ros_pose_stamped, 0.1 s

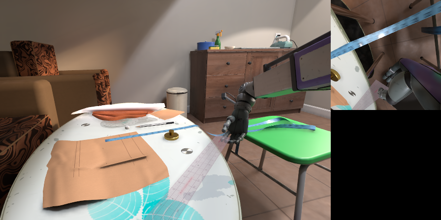R 98 -508 452, 81 57 -12, -9 -8 -99, 25, tips 15 27 122, 21 67 123, 4 68 123, -12 68 120, -28 70 108. Camera 453 27 733, -23 -93 -29, -97 24 -2
pose: {position: {x: 0.0985, y: -0.5079, z: 0.4521}, orientation: {x: -0.668, y: 0.341, z: -0.310, w: 0.585}}
gripper: {position: 0.0254}
thumb: {thumb_x: 0.0151, thumb_y: 0.0273, thumb_z: 0.1222}
index: {index_x: 0.0207, index_y: 0.0673, index_z: 0.1232}
middle: {middle_x: 0.0041, middle_y: 0.0680, middle_z: 0.1230}
ring: {ring_x: -0.0124, ring_y: 0.0679, ring_z: 0.1198}
little: {little_x: -0.0280, little_y: 0.0703, little_z: 0.1077}

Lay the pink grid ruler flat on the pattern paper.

pose: {position: {x: 0.1152, y: -0.4942, z: 0.4504}, orientation: {x: -0.626, y: 0.327, z: -0.331, w: 0.625}}
gripper: {position: 0.0255}
thumb: {thumb_x: 0.0151, thumb_y: 0.0271, thumb_z: 0.1221}
index: {index_x: 0.0207, index_y: 0.0671, index_z: 0.1231}
middle: {middle_x: 0.0041, middle_y: 0.0679, middle_z: 0.1230}
little: {little_x: -0.0279, little_y: 0.0702, little_z: 0.1077}
